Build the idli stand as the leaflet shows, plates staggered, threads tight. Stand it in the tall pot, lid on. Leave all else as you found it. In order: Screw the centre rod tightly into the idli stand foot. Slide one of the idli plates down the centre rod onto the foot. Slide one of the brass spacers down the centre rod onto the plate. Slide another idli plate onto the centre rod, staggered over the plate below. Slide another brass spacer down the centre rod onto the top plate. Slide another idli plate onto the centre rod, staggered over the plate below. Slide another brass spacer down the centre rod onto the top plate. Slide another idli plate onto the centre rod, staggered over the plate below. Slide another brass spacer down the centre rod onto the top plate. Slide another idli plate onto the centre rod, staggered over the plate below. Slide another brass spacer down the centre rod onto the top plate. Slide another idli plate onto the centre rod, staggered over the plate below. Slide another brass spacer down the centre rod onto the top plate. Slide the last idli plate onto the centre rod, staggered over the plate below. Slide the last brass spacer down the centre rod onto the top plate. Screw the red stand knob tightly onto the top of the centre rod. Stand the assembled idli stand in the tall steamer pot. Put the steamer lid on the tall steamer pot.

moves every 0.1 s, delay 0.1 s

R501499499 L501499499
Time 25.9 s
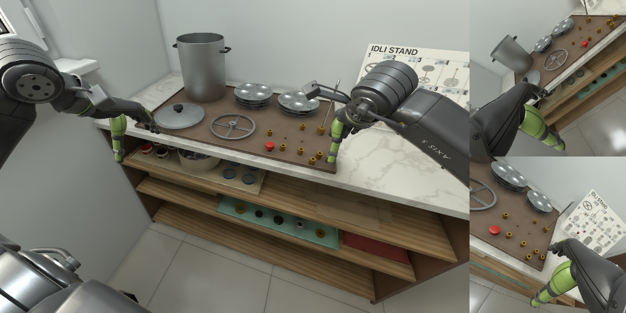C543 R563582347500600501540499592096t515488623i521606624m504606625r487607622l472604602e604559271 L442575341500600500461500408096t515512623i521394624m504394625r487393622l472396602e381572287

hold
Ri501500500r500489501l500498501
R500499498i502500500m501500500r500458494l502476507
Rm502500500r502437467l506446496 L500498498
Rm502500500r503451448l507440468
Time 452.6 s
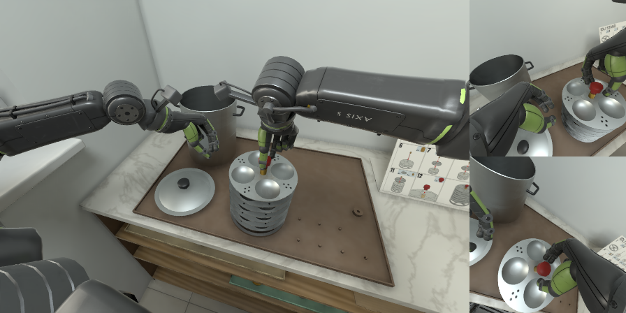C543 R519584338495598483529518594040t515519624i524574625m506574625r490540565l479539559e579531281 L483587348546587481461500408012t515467625i524440625m506440625r490460566l478461559e385550296

R498499498500446501500
R498499497500450501500
R499499497500459501500
R500499498501472501500
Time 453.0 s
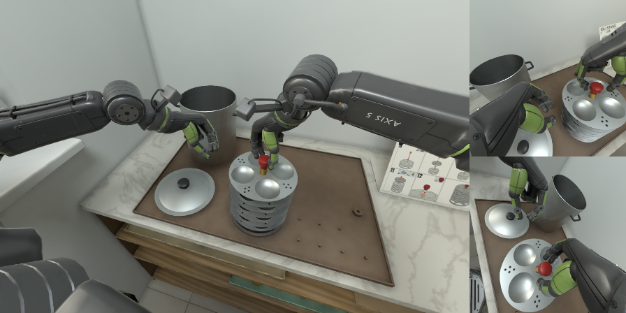C543 R519584338508598484455518588040t515519624i524574625m506574625r490540566l479539560e587538279 L482587348546587481461500408012t515467625i524440625m506440625r490460566l478461559e385550296

R500499498501487500500
hold
hold
hold
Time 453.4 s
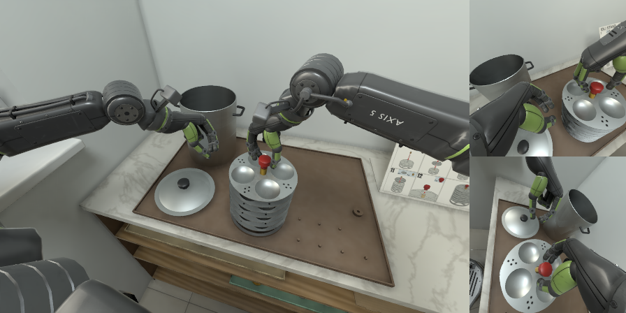C543 R519584338511599487440517578040t515519624i524574625m506574625r490540566l479539560e589542279 L482587348546587481461500408012t515467625i524440625m506440625r490460566l478461559e385550296

Rt500505500i500495500m500496500
hold
Ri500495500m500496500
Rt500504500i500494500m500496500
Rt500504500m500496500
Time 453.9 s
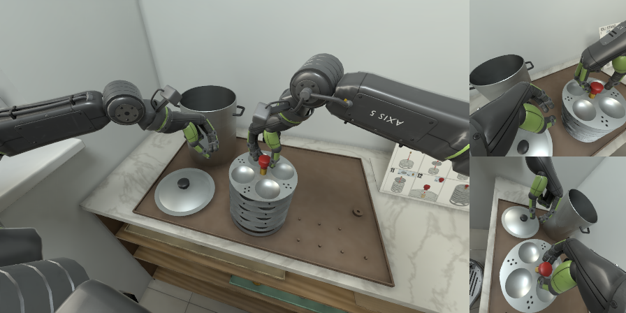C543 R519584338511599487440517578031t515523624i524569625m506570625r490540566l479539560e589542279 L482587348546587481461500408012t515467625i524440625m506440625r490460566l478461559e385550296

Rt500504500i500499500m500501500
Rt500504499i499497499m500499499
Rt501511497i499493498m500495498r500500498l500501498
Rt501518495i498489497m499490497r500500497l501500497
R501499499t501518495i498489497r500500497l501500497
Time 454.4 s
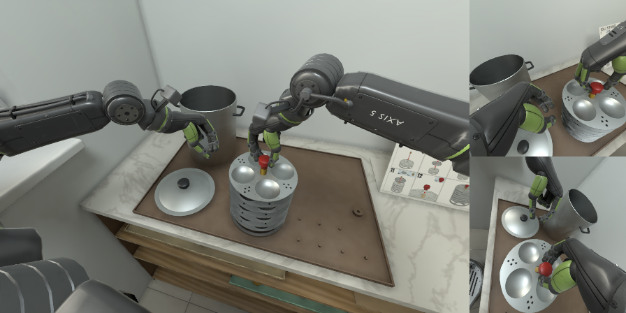C543 R519584338511599487440517578026t516527624i524567626m507569625r490540565l479539558e589541279 L482587348546587481461500408012t515467625i524440625m506440625r490460566l478461559e385550296

Rt501518495i498488497m500490497r500500497l501500497
Rr500500497
R502499499500508500500t501519494m500491497r500500497l500500498
R502499499500521500500r500500497l500500498
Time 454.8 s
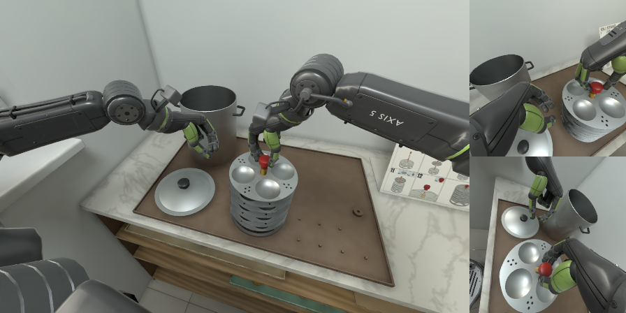C543 R519584338510599486441517579025t515526624i524566625m507568625r491540561l479539555e589542279 L483587348546587481461500408012t515467625i524440625m506440625r490460566l478461559e385550296

R503499499500535499500
R504499499500547499500r500501498l500501498
R505499499500553499500
R505499498500555499500
